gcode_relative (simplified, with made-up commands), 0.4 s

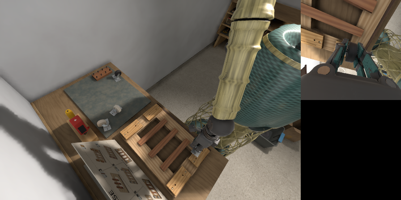R 479 148 981, 1 0 -100, -87 -49 -1, 26. Base. Camera 821 259 1652, -25 -52 -81, -94 33 8

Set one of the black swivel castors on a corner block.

G91 G1 X-12.7 Y18.5 Z-11.4 A-0.2 B-0.1 C-3.6 S0.5
